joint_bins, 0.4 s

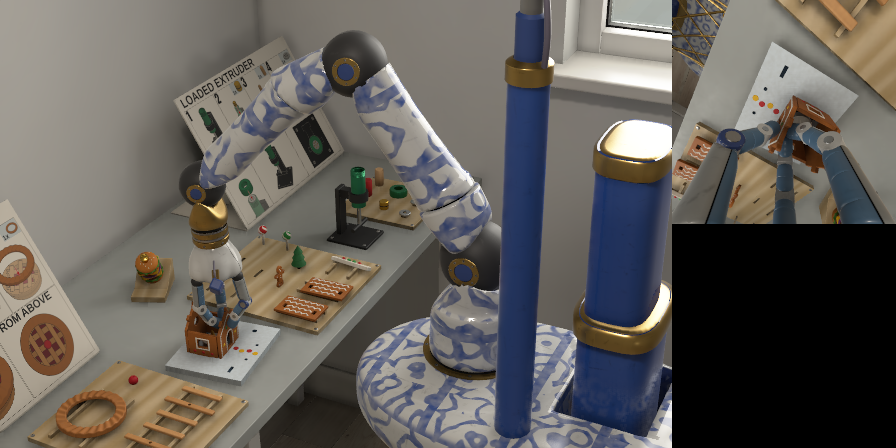R joints -1 28 13 109 -9 47 12, 478 80 60, -5 -2 -100, 99 11 -5, 6, tips 0 -14 147, 7 6 147, -8 6 146. Torso joints 440. Base. Camera -475 1357 1085, 44 -76 -48, -88 -48 -4

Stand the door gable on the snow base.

128 128 128 128 128 128 128 33 128 125 127 133 130 128 123 130 128 128 128 128 128
